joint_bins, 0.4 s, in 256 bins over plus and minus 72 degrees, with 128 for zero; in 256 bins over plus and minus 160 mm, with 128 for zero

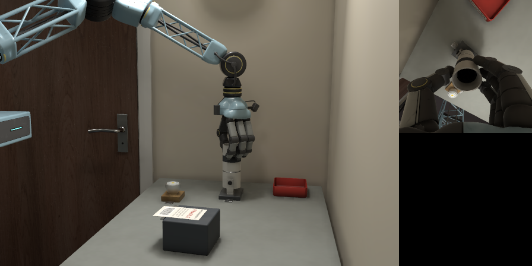R joints -52 58 -37 74 37 59 64, 762 420 991, 0 0 -100, 57 -82 0, 53, tips 0 -36 175, 30 25 176, 0 40 179, -30 29 177. Torso joints 597. Camera 857 -1002 1272, -14 98 -15, 99 14 0

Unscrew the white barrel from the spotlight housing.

135 124 142 128 114 124 66 63 128 127 128 128 128 128 128 128 129 128 130 129 127
